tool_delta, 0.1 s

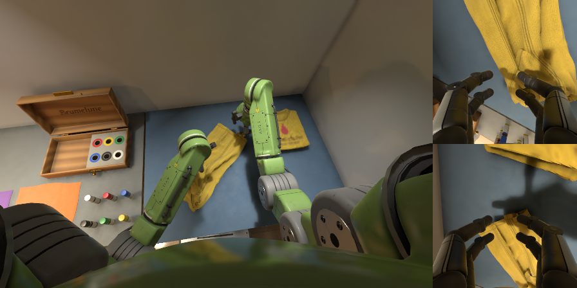R 112 699 445, -9 99 12, 45 15 -88, 41, tips 18 -29 147, 18 29 147, -18 28 147, -18 -28 147. L -103 688 274, -18 96 22, 44 28 -85, 42, tips 18 29 147, 18 -28 147, -18 -29 146, -18 29 147. Base. Head -6 63. Camera 783, 0 89 45, 100 0 0

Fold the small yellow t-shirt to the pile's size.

R505512497496502512500t500500500i500500500m500500500r500500500 L519475502492503511501t500500500i500500500m500500500r500500500 B500500500
